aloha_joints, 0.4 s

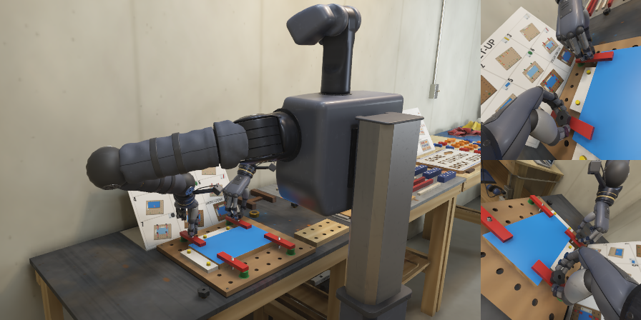R joints 63 26 -82 85 97 -61 -58, 474 -3 57, 0 0 -100, -29 96 0, 26, tips 15 27 124, 24 68 125, 6 67 125, -10 42 56, -22 42 51. L joints 71 64 -105 121 36 -39 49, 447 196 56, 0 0 -100, -84 54 0, 26, tips 14 -26 124, 24 -66 125, 6 -67 125, -10 -43 56, -22 -41 51. Torso joints 789. Base. Camera -647 763 628, 79 -55 -26, -57 -82 0
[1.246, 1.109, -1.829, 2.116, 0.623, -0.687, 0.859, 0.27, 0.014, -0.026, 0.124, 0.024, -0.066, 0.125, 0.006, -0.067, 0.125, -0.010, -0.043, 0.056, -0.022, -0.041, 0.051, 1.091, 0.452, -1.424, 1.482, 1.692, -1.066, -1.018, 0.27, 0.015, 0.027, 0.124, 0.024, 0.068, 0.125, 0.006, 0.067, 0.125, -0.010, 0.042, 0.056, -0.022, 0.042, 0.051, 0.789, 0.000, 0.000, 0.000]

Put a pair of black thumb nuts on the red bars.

[1.485, 1.073, -2.083, 2.013, 1.057, -0.440, 0.294, 0.10, 0.015, -0.045, 0.119, 0.023, -0.058, 0.123, 0.006, -0.058, 0.123, -0.010, -0.044, 0.056, -0.021, -0.041, 0.052, 1.079, 0.524, -1.454, 1.628, 1.483, -0.894, -0.589, 0.10, 0.016, 0.046, 0.119, 0.023, 0.058, 0.123, 0.006, 0.058, 0.121, -0.011, 0.042, 0.056, -0.021, 0.041, 0.052, 0.790, 0.000, 0.000, 0.000]
